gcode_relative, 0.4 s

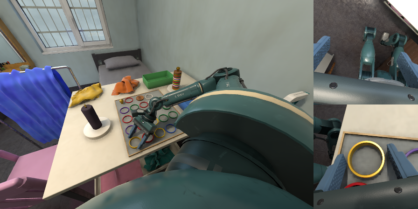R 338 -201 26, 6 70 -71, 100 -9 0, 68. L 351 225 343, 0 0 -100, 0 -100 0, 110. Base. Head -50 41. Camera 84 -65 489, 49 -58 -65, -76 -65 0

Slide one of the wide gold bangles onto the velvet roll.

T1 G91 G1 X0.0 Y0.0 Z0.0 A0.0 B0.0 C0.0 S50.5
